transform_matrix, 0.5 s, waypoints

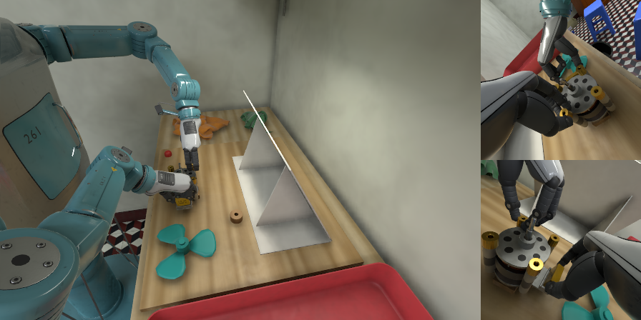R 417 -70 75, 6 26 -96, 100 -2 6, 18, tips 16 24 124, 15 69 125, 6 45 63. L 453 30 111, 0 0 -100, -8 100 0, 7, tips 15 -35 124, 24 -57 125, 6 -57 125. Base. Camera 482 -548 547, 16 79 -60, 98 -20 1
right matrix: 0.001 0.998 0.062 0.417 0.965 -0.017 0.262 -0.070 0.263 0.059 -0.963 0.075; gripper: 0.018; thumb: 0.016 0.024 0.124; index: 0.015 0.069 0.125; middle: 0.006 0.045 0.063
left matrix: -0.996 -0.085 0.003 0.453 -0.085 0.996 0.000 0.030 -0.003 -0.001 -1.000 0.111; gripper: 0.007; thumb: 0.015 -0.035 0.124; index: 0.024 -0.057 0.125; middle: 0.006 -0.057 0.125
base: 0.000 0.000 0.000

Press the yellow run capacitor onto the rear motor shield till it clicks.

right matrix: 0.019 1.000 -0.006 0.419 0.987 -0.018 0.158 -0.067 0.158 -0.009 -0.987 0.073; gripper: 0.003; thumb: 0.016 0.039 0.121; index: 0.017 0.053 0.121
left matrix: -0.997 -0.081 0.002 0.453 -0.081 0.997 0.002 0.031 -0.002 0.002 -1.000 0.110; gripper: 0.000; thumb: 0.015 -0.061 0.113; index: 0.021 -0.043 0.120; middle: 0.005 -0.045 0.119
